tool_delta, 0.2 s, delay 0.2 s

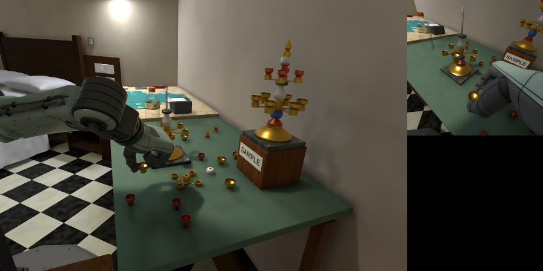R -143 299 530, -28 91 31, 76 1 65, 12, tips 20 35 148, 20 79 149, 9 52 82, -13 49 73. Base. Camera 366, 2 37 93, 100 -5 0

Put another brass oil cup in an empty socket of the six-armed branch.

R544565457494500511488t501509498i501493499m500500494r500502495 B500500500
